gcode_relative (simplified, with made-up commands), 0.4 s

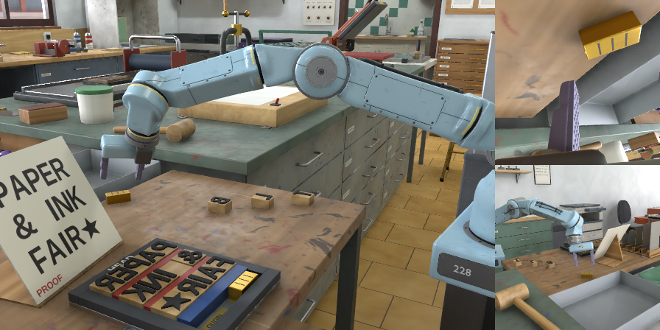R 435 -667 62, -8 -40 -91, 87 -48 14, 61. Base. Camera 1044 132 388, -74 -60 -30, -63 78 0

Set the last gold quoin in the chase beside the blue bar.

G91 G1 X-2.2 Y-5.8 Z-3.7 A-0.4 B-0.5 C1.7 S61.1
